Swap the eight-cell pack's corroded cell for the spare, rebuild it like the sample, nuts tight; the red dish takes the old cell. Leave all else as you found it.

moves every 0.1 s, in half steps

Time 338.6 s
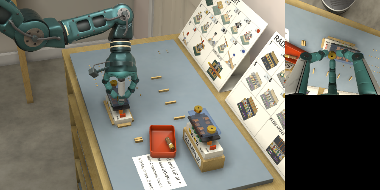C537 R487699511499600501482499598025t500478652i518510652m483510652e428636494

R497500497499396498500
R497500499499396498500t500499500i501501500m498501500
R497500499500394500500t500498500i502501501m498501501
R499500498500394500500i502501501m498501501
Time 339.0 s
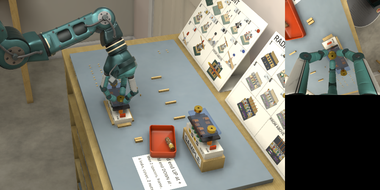C537 R487698511499600500418499557028t500477652i519511652m481511652e416645487

R499502498500396500500
R499500498500396500500i501501500m499501500
R501500497499402498500
R501500497501438497500
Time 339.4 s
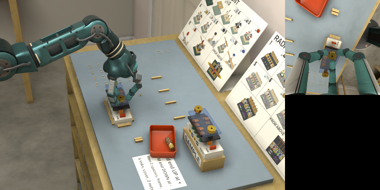C537 R487698510499600499401499485031t500476652i520512652m480512652e410649481

hold
hold
hold
R500500500
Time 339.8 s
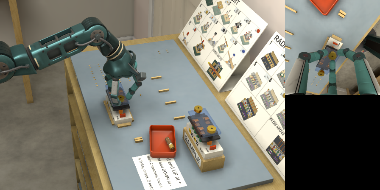C537 R487698510500600500403500475031t500476652i521512652m479512652e410649480

hold
Rt500505500i496497500m504497500
Rt500511500i491495500m509495500
R500500500500504500500t500502499i496498499m504498499
R500500500500508500500t500505497i492495496m508495496
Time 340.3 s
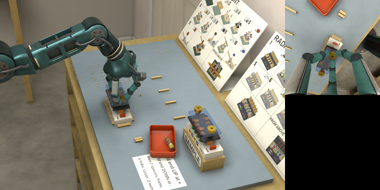C537 R487698510500600500403500476020t500481653i516509653m484509653e410649480

R498502501500532500500t500509495i488493493m512493493
R498500501498570501500
R499500503498596501500
R501500502500604500500i490494494
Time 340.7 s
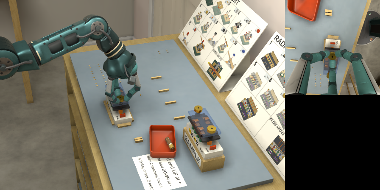C537 R487699510499600500402499521018t500482651i515508651m485509651e412648483

R501500502500604500500
R501498502500604500500
R501498502500606500500
R501500502500606500500
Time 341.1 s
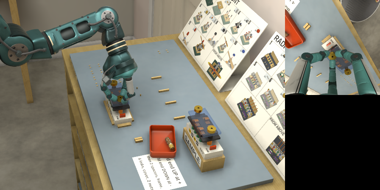C537 R487699510500600501445499583018t500482651i515508651m485509651e421642491

R502498504498606501500
R502498504501606502500
R501498502501582502500
R500498500499540503500
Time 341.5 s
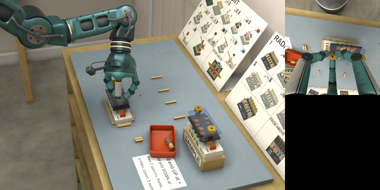C537 R487699510500600500514500599018t500482651i515508651m485509651e432632496

R500498500500510500500
hold
hold
hold
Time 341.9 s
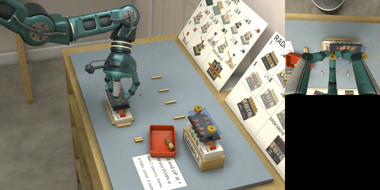C537 R487699510500600500518500598018t500482651i515508651m485509651e433631496

hold
Rt500504498i495496497m505496497
R500498500500498500500t500501500i499500500m500500501
R500498500500494500500t500499500i501500500m499500500
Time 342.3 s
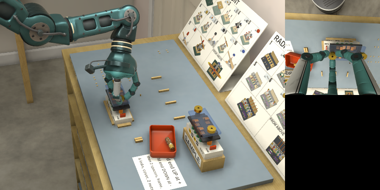C537 R487698510500600500517500599020t500481652i516509652m484509652e433631496

R500500500500484500500t500498500i501501500m499501500
R500502500500450500500t500498499i502501499m498501499
R498502501500414500500t500498500
R497500499500398500500i502501500m498501500
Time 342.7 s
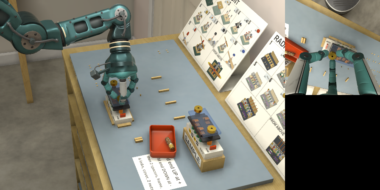C537 R487699511499600500472499596024t500479651i518510651m483510651e427636494

R497500499500396500500t500498501i502501501m497501501
R497500499500396500500i502501501
R497500499500396500500t500498501i502501501m498501501
R499500498500394500500m498501500
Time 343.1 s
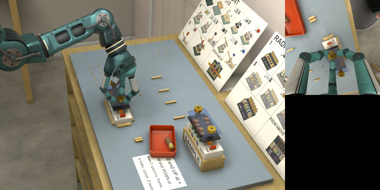C537 R487699510499600500413499549029t500477652i520511652m480511652e416645487

R499502498500394500500
R499500498502396499500t500499500i501501500
R501500497501404497500
R501500497501438497500
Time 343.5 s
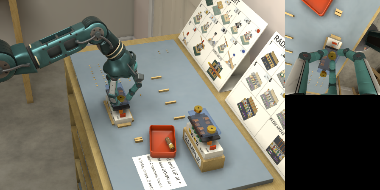C537 R487699510500600500402500479032t500476653i521512652m479512652e410649480

hold
hold
R500500500
hold
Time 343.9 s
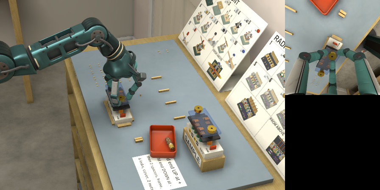C537 R487699510500600500403500475032t500476653i521512652m479512652e410649479

hold
Rt500506500i496498501m504498501
R500500500500502500500t500511500i491495500m509495500
R500500500500506500500t500503499i497498499m503498499
R501500502500516500500t500506497i492495496m508496496
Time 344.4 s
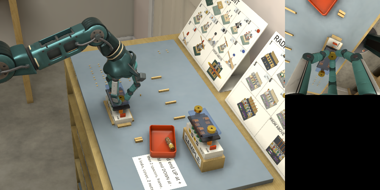C537 R487699510500600500402500479021t500481653i516509652m484510652e410649480

R498502501498550501500t500509495i489494494m511494494
R498500501498586501500t500511495i489493494m512493494
R501498502500602500500
R503498501500604500500m510494495
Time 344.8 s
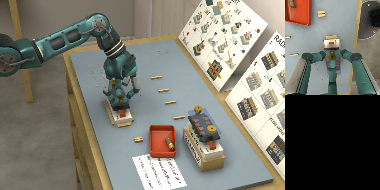C537 R487699510499600500408499539018t500482652i514508651m485509651e412647484

R503498501500604500500
R503498501500606500500
R503498501500606500500
R503498501500606500500
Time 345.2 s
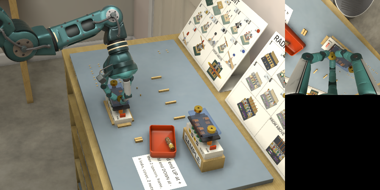C537 R487699510500600501462499593018t500482652i514508651m485509651e422640492

R503498501500606500500
R503498501498598501500
R501498502498562501500
R500498500i491494495m510493495
